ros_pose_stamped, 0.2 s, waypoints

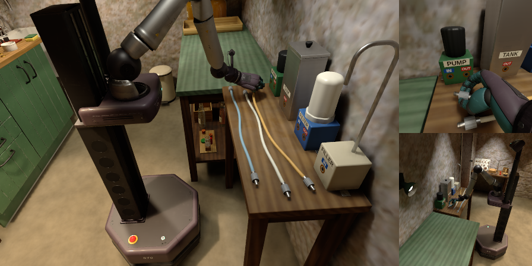R 587 253 844, 38 53 -75, 89 -44 14, 15, tips 16 32 124, 24 61 125, 7 63 126, -10 42 56, -22 42 51. Base. Camera 333 -790 1402, -3 78 -62, 100 -2 -7
pose: {position: {x: 0.5867, y: 0.2530, z: 0.8443}, orientation: {x: -0.782, y: -0.515, z: -0.328, w: 0.126}}
gripper: {position: 0.0149}
thumb: {thumb_x: 0.0158, thumb_y: 0.0321, thumb_z: 0.1240}
index: {index_x: 0.0241, index_y: 0.0612, index_z: 0.1247}
middle: {middle_x: 0.0070, middle_y: 0.0629, middle_z: 0.1255}
ring: {ring_x: -0.0104, ring_y: 0.0424, ring_z: 0.0559}
little: {little_x: -0.0219, little_y: 0.0416, little_z: 0.0513}
base: {forward: 0.0000, left: 0.0000, turn_left: 0.000}

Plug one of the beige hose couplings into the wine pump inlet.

pose: {position: {x: 0.5865, y: 0.2613, z: 0.8492}, orientation: {x: -0.837, y: -0.423, z: -0.331, w: 0.102}}
gripper: {position: 0.0001}
thumb: {thumb_x: 0.0189, thumb_y: 0.0561, thumb_z: 0.1151}
index: {index_x: 0.0221, index_y: 0.0506, index_z: 0.1208}
middle: {middle_x: 0.0060, middle_y: 0.0497, middle_z: 0.1194}
ring: {ring_x: -0.0107, ring_y: 0.0425, ring_z: 0.0560}
little: {little_x: -0.0214, little_y: 0.0415, little_z: 0.0513}
